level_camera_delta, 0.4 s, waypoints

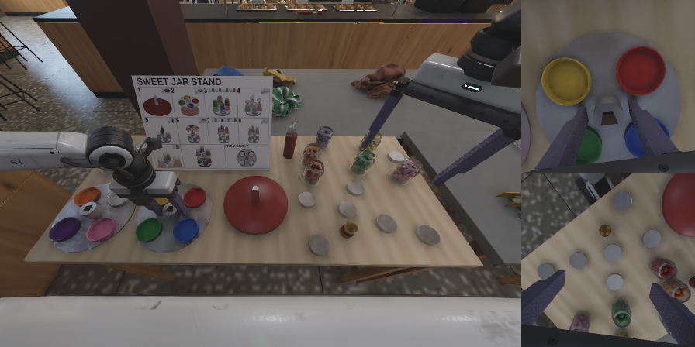R 285 261 237, 0 100 0, -71 0 71, 128. L -263 478 223, 0 100 0, 100 0 0, 62. Base. Head 0 53. Camera 500, 0 80 60, 100 0 0

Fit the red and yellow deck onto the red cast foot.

L500495500500500500470 B500500500
